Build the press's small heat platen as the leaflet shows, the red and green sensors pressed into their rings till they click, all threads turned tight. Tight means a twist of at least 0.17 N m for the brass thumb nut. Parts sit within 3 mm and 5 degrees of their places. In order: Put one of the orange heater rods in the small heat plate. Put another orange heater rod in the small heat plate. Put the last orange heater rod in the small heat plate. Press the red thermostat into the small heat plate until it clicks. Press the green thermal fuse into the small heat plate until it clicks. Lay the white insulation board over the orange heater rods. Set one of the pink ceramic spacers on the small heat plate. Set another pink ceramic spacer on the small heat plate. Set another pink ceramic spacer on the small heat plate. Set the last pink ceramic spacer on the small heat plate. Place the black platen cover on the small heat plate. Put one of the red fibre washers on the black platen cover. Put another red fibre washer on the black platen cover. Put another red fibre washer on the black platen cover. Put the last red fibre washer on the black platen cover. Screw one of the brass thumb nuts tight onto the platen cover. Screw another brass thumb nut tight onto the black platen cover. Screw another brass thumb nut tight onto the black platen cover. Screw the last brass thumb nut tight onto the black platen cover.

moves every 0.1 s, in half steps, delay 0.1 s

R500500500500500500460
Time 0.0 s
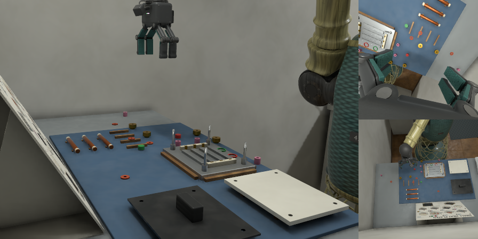C514 R485519525499600500442500581112e598423510

R495500497500494500460
R486500492500484500460
R479500488500474500460
R475498483500466500461
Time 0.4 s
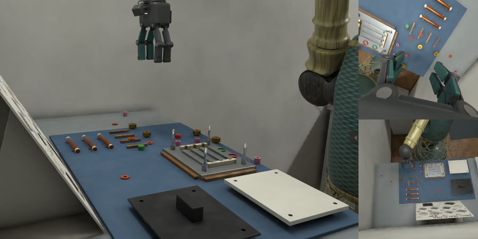C514 R483519524499600500437500578073e596422512

R471498481500464500500
R470500480500464500500e471498523
R470502483500464500500e471500523
R471500481499464502500e472498525
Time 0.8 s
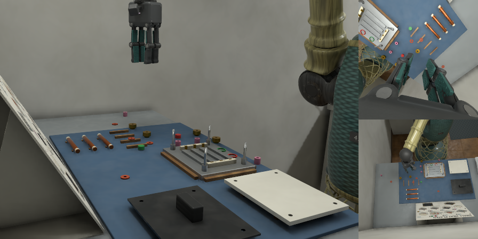C514 R476519520500600500417500556035e591422517

R470498483499464502500e471498527
R471498481500464500500e469500526
R471500481498464499500e467502525
R471500481498464499500e467504525
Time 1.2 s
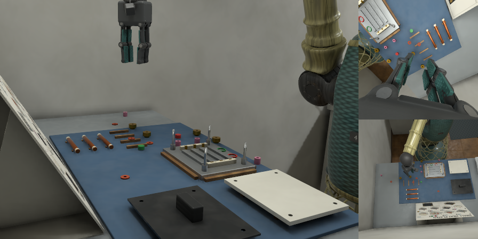C514 R470519516500600500405500531034e584421523

R470500483500464500500
R470500483499462502500
R471500481499462502500
R475500483500464500500
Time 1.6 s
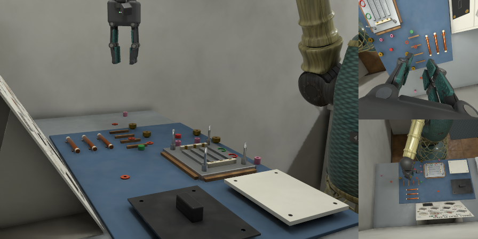C514 R463519512500600500400500503034e577422528

R477504484500464500500
R476506486500464500500e471508518
R479508488500464500500e472508516
R482508487500464500500e474506522
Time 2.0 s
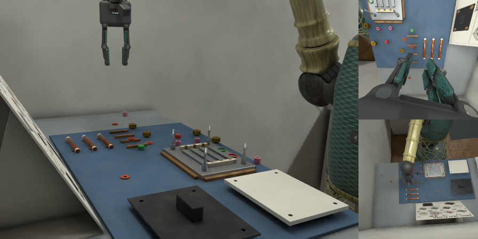C514 R458520509500600500403500476034e570424533

R480516486497468501500e470510520
R474528485497472501500
R475554483500480500500
R482584487
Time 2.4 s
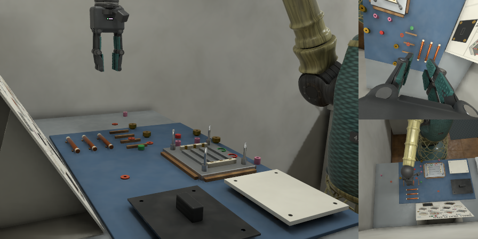C514 R453525506500600500411500454034e563426536

R490600494
R497604498e463526484
R501588498e472522484
R503562499e480516491
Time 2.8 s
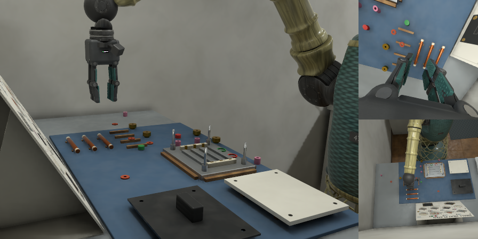C514 R450547505501600500412501452034e553432534

R502534501e489508496
R502512501
hold
hold
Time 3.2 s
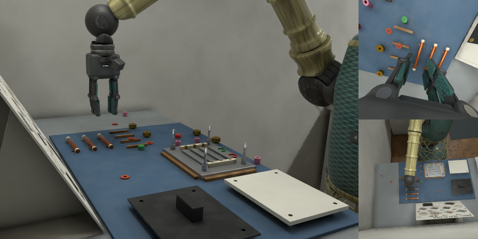C514 R451554505500600500412500453034e550435532

hold
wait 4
R500524500500500500492
R500550500
R500564500
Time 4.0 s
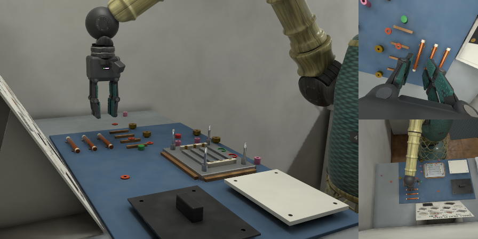C514 R451557505500600500412500453027e550435532

R500562500
R503554499
R503544499e484516488
R500532500
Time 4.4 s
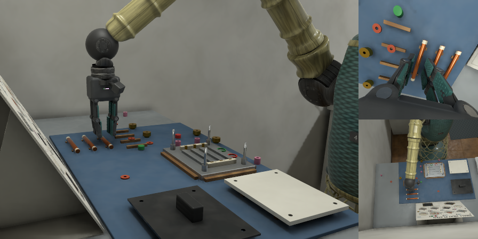C514 R451569505500600500412500453026e544440531

R500522500
R500510500
hold
hold
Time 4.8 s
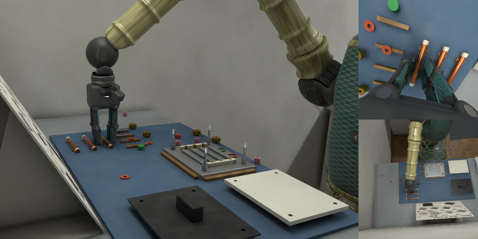C514 R450574505500600500412500453026e542442530

hold
hold
R501500498500500500481
hold
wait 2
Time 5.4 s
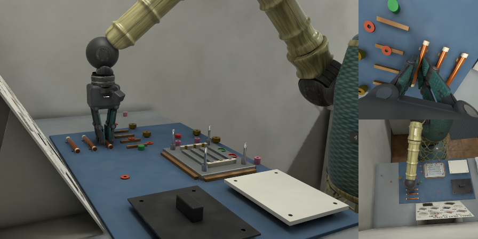C514 R451574505500600500412500453011e542442530

hold
R502498501500500500495
hold
hold
hold
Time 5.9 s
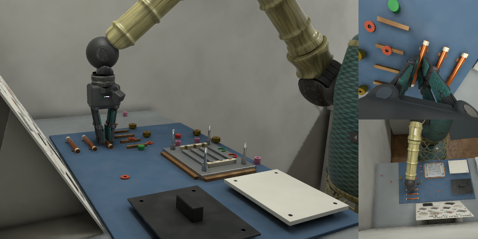C514 R451574505500600500412500453011e542442530

R500482500
R500466500
R501460498
R501468498
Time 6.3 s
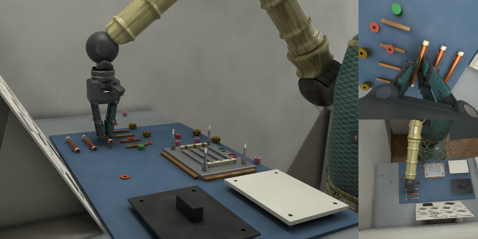C514 R451569505500600500412500453011e543441530

R500484500
hold
hold
hold
hold
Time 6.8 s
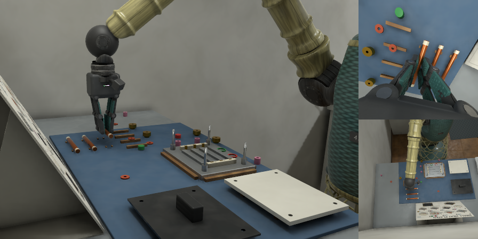C514 R451567505500600500412500453011e545439531

R505498496
R519498488e511492501
R536494477500502500500e517486510
R554490466e523478520
R569484456500502500500e529472530
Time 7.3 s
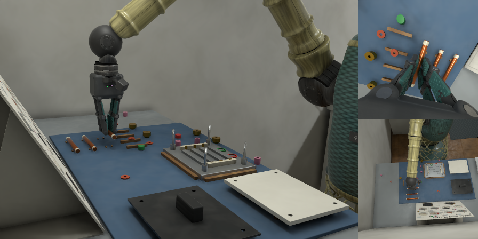C514 R454566502500600500412500453011e547438532

R583476448500504500500e533466542
R596466444e535464552
R607454441e536464566
R613442443e533468579
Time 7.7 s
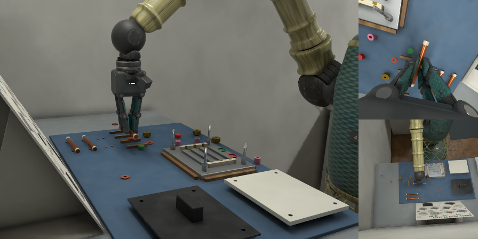C514 R469563493499600500411500455011e554430540

R616434446499498497500e527476589
R612428453499496497500e517484595
R601426464e505494595
R591428474499498497500e497502590
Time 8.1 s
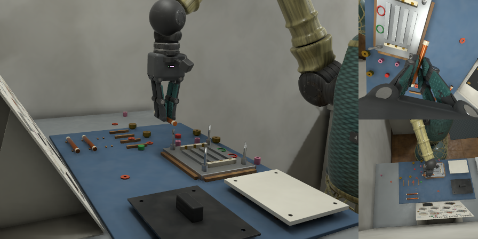C514 R497548480499600500411499454011e561424557

R580434481499498497500e491508580
R565442487e487510566
R552450490501498498500e486512552
R541462493e487512539
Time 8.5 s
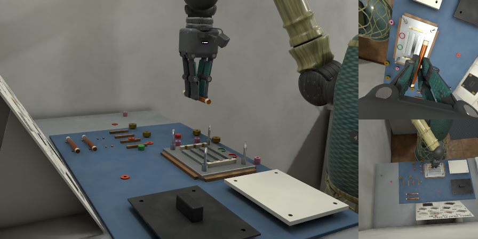C514 R513535476499600500412499453011e561425574

R527474497e490510526
R514486499e494504515
hold
hold
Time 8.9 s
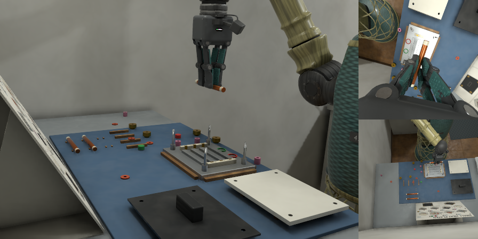C514 R520528475500600500412500452011e559426580

hold
hold
R500530500
R500564500
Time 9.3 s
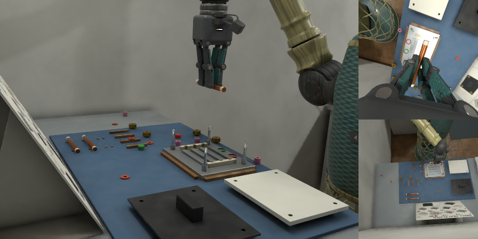C514 R521528475500600500412500452011e559427580

R498590499
R501596498
R503578499
R502554501
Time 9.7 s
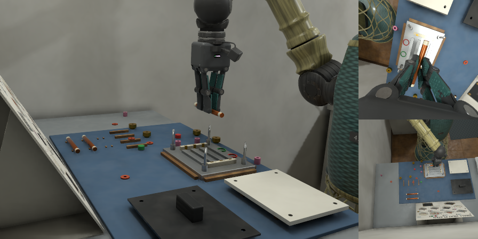C514 R520545475500600500412501452011e554429574

R502526501
hold
hold
hold
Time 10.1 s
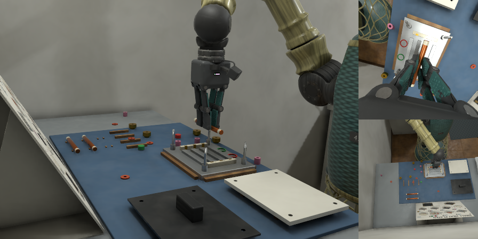C514 R521553475500600500412500452011e552430571

hold
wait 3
R501522498
R502544497e481512480
R500554496
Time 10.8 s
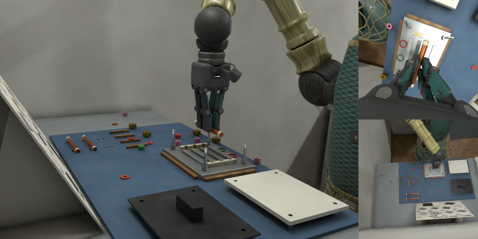C514 R521556475500600500412500452011e551430570

R500550496
R503542499
R503532499
R501524498
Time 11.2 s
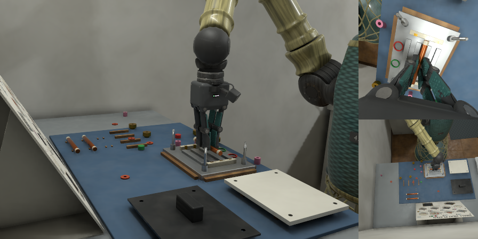C514 R521566474500600500412500452011e547433564

R500516500
R500508500
hold
hold
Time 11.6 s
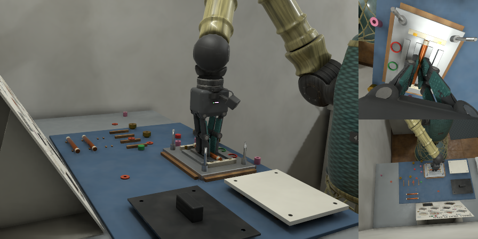C514 R521570474500600500412500452011e546434561

R500500500500502500510
R500500500500502500505
hold
hold
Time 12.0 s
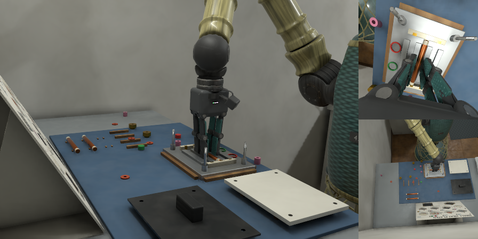C514 R521570474500600500412500453016e546433561

hold
hold
R500468500
R492438502
R469426510
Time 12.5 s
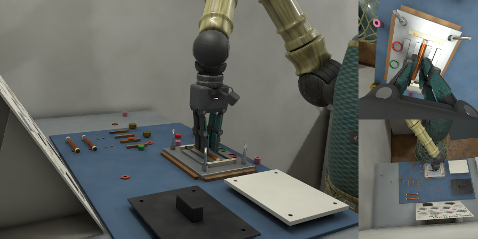C514 R520565474500600500412500453016e547433563

R442436517500500500518
R415462523e477520544
R403486530e462530534
R397500531
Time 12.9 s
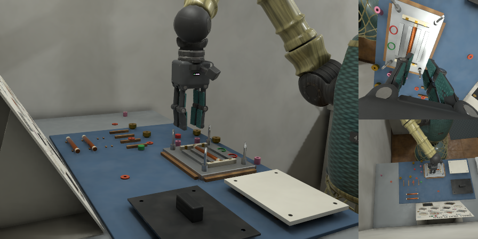C514 R506554478500600500412500453034e547434573

R397500531
R397500531
R397502531
R397502531
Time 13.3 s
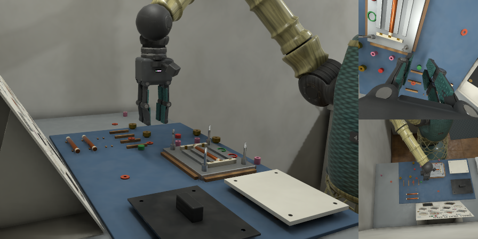C514 R486553484501600500412500453034e538441578

R399500532
R400500530e462538506
R398500529
R398502529
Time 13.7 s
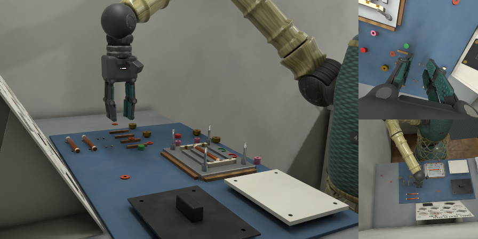C514 R464553491501600500412501453034e530449580

R405502529
R425500522
R448498514
R475498507
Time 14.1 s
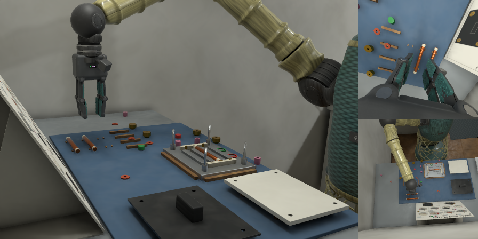C514 R442554498501600500412501453034e523456578

hold
hold
R501500498
hold
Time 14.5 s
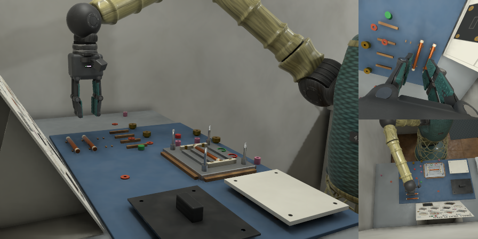C514 R440554498500600500412500453034e522457578

hold
hold
R502498497
hold
hold
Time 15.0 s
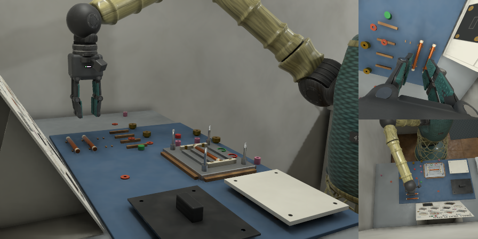C514 R440554498500600500412500453034e522457578

hold
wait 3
R503524502500500500492
R504548505
R503562506e483522506
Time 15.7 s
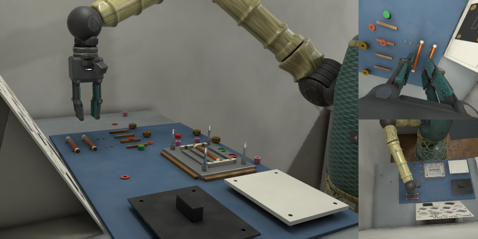C514 R441556498500600500412500453030e522458578

R501560505
R501554503
R503544499
R503532499
